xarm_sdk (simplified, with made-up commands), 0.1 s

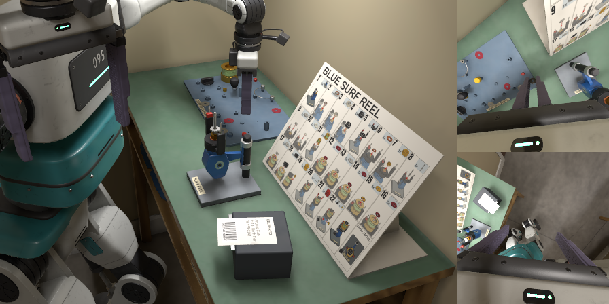R 243 -278 405, 0 0 -100, -63 -78 0, 128. L 374 336 124, 1 0 -100, 15 -99 0, 17. Base. Camera 553 -786 757, -16 81 -56, 98 20 1
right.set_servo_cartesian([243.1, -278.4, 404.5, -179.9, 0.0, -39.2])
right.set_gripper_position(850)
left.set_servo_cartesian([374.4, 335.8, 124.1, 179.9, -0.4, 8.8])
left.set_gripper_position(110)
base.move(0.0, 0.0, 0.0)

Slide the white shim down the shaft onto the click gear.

right.set_servo_cartesian([242.9, -278.2, 404.6, -179.8, 0.0, -39.1])
left.set_servo_cartesian([366.5, 296.6, 160.1, 180.0, 0.1, -0.2])
left.set_gripper_position(1)
